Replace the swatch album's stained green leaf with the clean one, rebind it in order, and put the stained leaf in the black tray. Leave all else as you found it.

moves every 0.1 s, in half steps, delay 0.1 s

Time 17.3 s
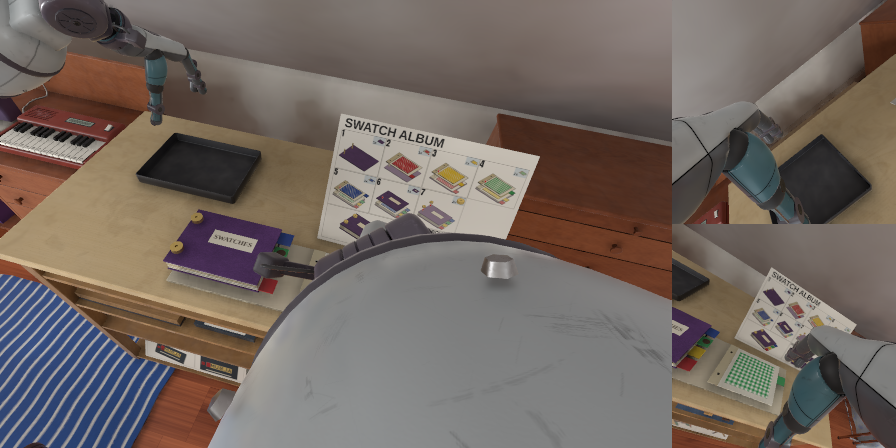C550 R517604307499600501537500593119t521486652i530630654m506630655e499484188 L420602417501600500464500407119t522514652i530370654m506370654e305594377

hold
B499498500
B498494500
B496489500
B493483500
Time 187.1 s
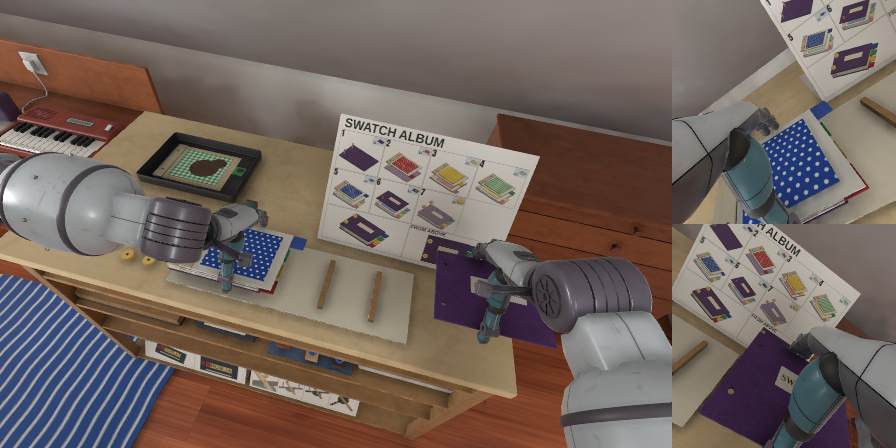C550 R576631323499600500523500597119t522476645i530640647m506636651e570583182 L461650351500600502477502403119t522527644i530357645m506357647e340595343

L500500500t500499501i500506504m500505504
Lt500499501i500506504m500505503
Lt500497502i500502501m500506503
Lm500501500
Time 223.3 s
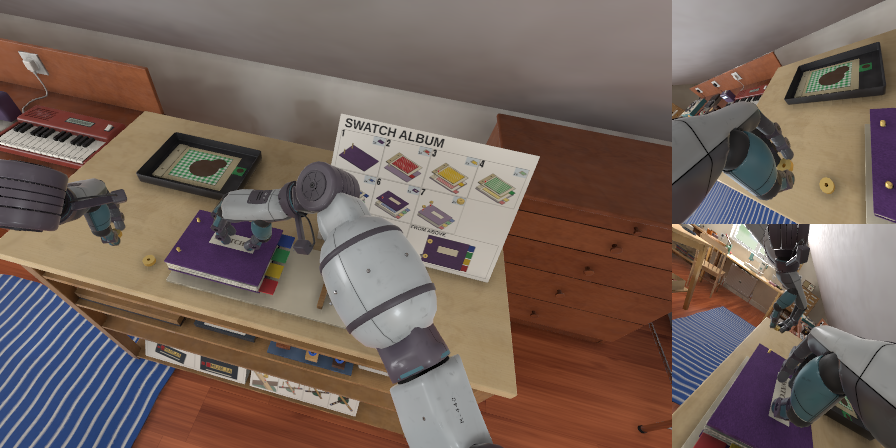C550 R458639352471595507408470524026t521535653i530581654m506581654e545613246 L398637353501600500548500412016t521459653i534424654m508423654e299583333

R502502499 L596486473e615434560
L592492473e611432549
L569496478e587438533
L545496486e555450520
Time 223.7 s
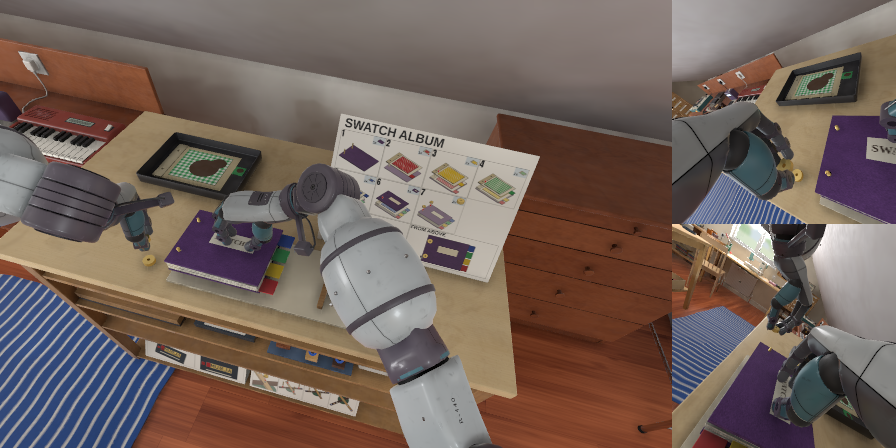C550 R459639352471595507408470524025t521536653i530581654m506581654e545613245 L417635347500600500549500413015t521459653i534424654m508423654e321569344

Rt500499500 L520498495e529474508
L506498499
hold
R500500500
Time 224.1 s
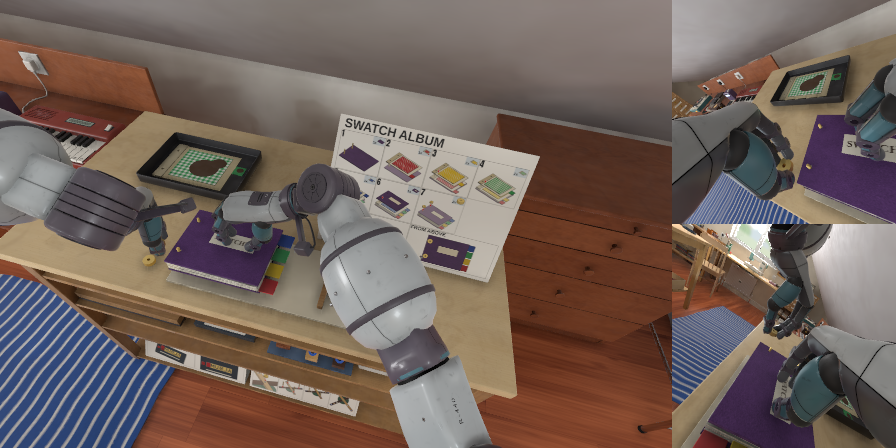C550 R459639352471595507408470524026t521535653i530581654m506581654e545613245 L422635345500600500549500413015t521459653i534424654m508423654e325566345

Rt501499500 L503502501
L517506508e519486504
L531512516e536470508
L531518516e536464508
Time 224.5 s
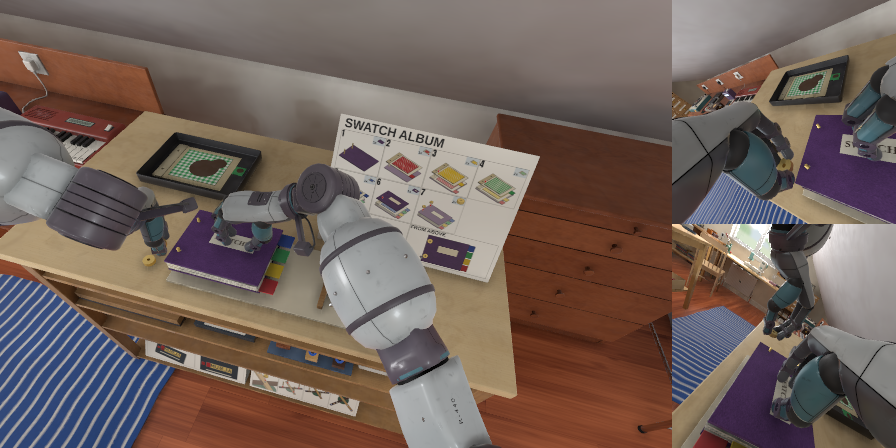C550 R458639352471595507408470524027t522534653i530581654m506581654e545613245 L424636346500600500549500413015t521459653i534424654m508423654e329563346

Rt500501500 L522520510e534468505
L510512505e518478503
hold
hold
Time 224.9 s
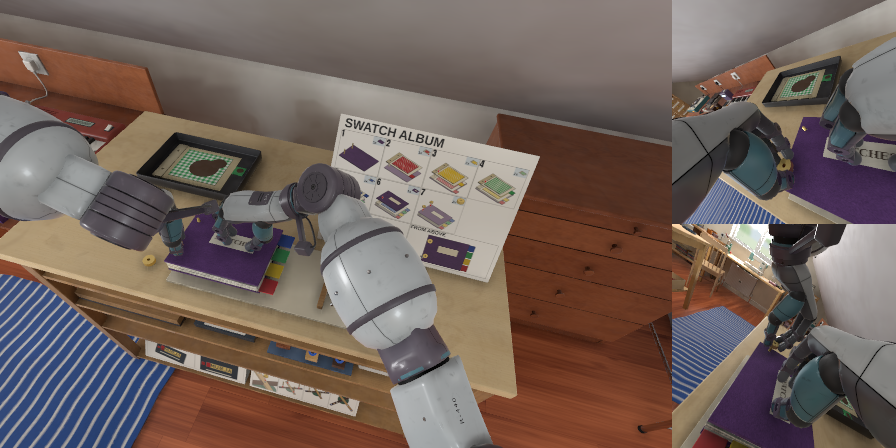C550 R459639352471595507408470524026t522535653i530581654m506581654e545613245 L428639348500600500549500413015t521459653i534424654m508423654e333558346

hold
L500502500
L500506500e504494500
L500508500e507484500
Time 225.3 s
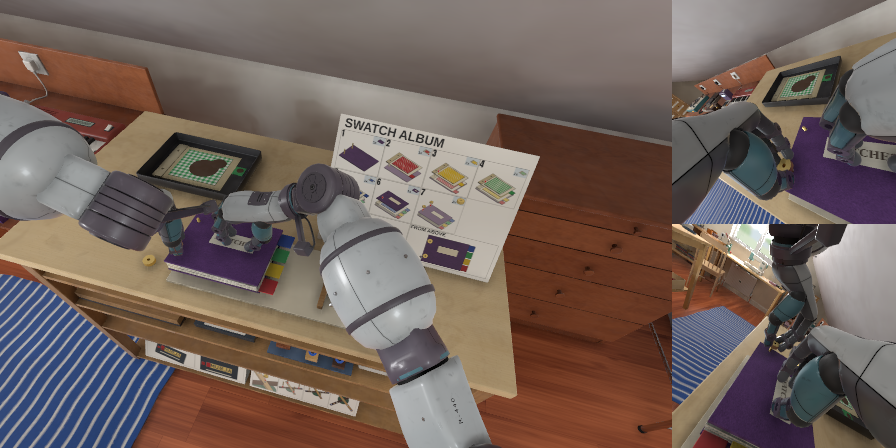C550 R459639352471595507408470524026t522535653i530581654m506581654e545613245 L428639348500600500549500413015t521459653i534424654m508423654e333557346

L500510500e507482500
L500512500e507488500
Rt500499500 L500508500e503492501
L500510500e503498501
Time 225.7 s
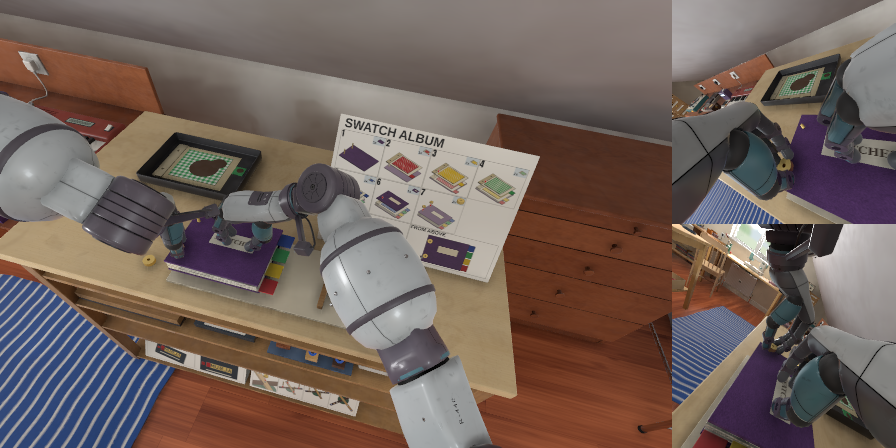C550 R459639352471595507408470524026t522535653i530581654m506581654e545613245 L428641348500600500549500413015t521460653i534425654m508424654e335554346

Le504504500
L500500500t503488497i499507498
hold
R500504500
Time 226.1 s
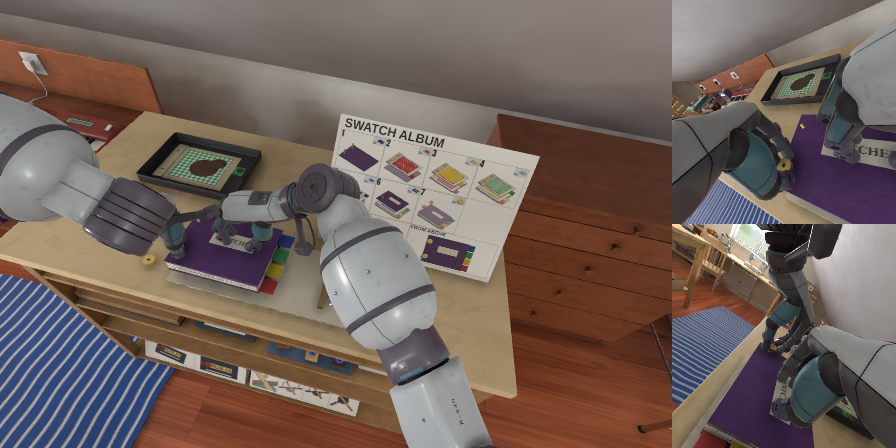C550 R459639352471595507408470524026t521535653i530581654m506581654e545613245 L428641348500600500549500413015t521460653i534425654m508424654e335554346

hold
hold
hold
R500504500 L498502501500544500500
R500508500 L498502501500588500500e415476480
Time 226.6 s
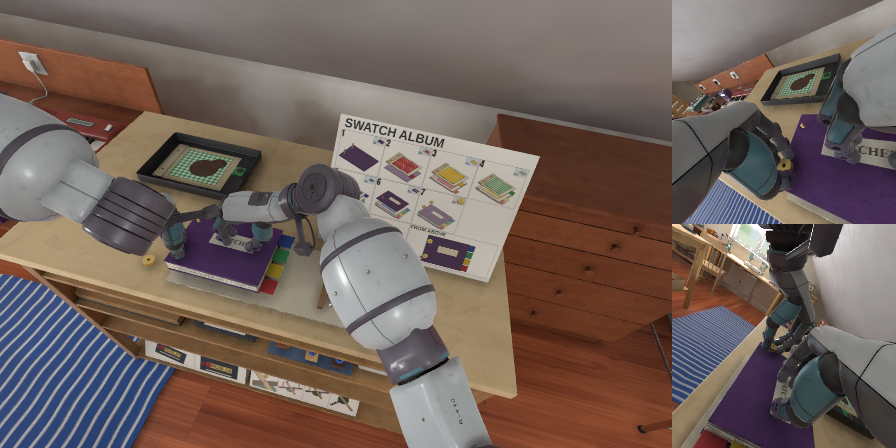C550 R459639352471595507408470524025t522535653i530581654m506581654e545613245 L428641348499600500537500407015t521460653i534425654m508424654e331554346

L496502500499604498500
Rt500499501 L496502500499606498500e381490461
L496502500499602498500
L497502499498598497500e401490458
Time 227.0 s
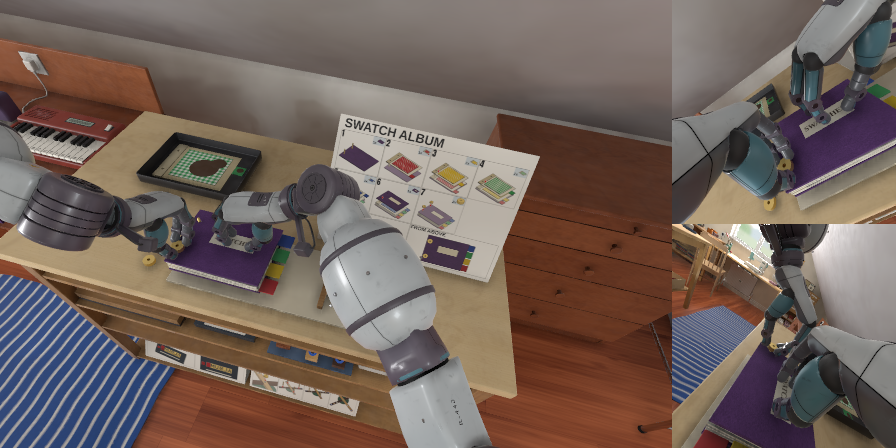C550 R459639352471595507408470524025t521535653i530581654m506581654e545613245 L428641348498600500462500408015t522460653i534425654m508424654e309550339

L498502501498588497500
Rt500498500e500504500 L497504502498578497500e447484472
L497504502496572498500
L498502501497562499500
